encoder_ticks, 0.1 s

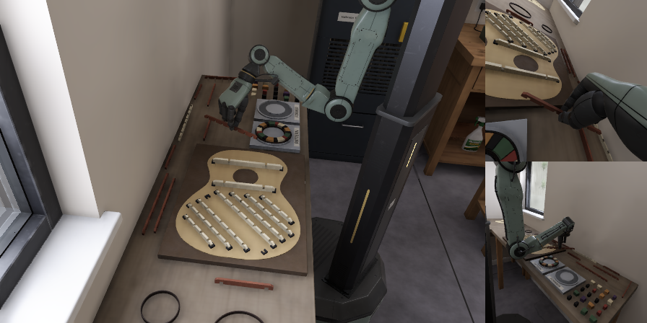R joints -27 -1 121 34 -97 -51, 375 290 87, 2 5 -100, 1 100 5, 0, tips 20 47 149, 22 67 151, 8 54 76, -13 51 67. Torso joints 723. Base. Camera -423 1206 865, 50 -61 -61, -75 -66 5
1743,2041,3427,2439,941,1469,0,20,47,149,22,67,151,8,54,76,-13,51,67,723,0,0,2048

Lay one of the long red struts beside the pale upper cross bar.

1710,2028,3436,2474,909,1422,0,21,56,147,23,58,148,8,54,76,-13,51,68,723,0,0,2048
